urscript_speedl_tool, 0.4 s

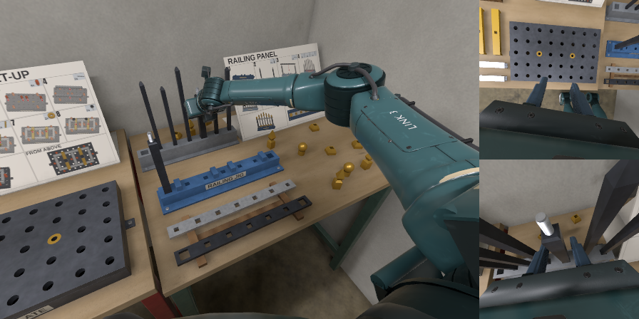R -131 367 649, -35 64 68, 89 0 45, 42. L -404 194 114, -10 94 32, 96 0 29, 45. Base. Head -27 41. Camera 507, 0 66 75, 100 0 0

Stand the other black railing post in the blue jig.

speedl(in_tool([0.000, 0.000, 0.000, 0.00, 0.00, 0.00]), a=5) # right
rq_move(255) # right
speedl(in_tool([0.000, 0.000, 0.000, 0.00, 0.00, 0.00]), a=5) # left
rq_move(150) # left
set_base([0.000, 0.000, 0.000])
set_head([0.00, 0.00])
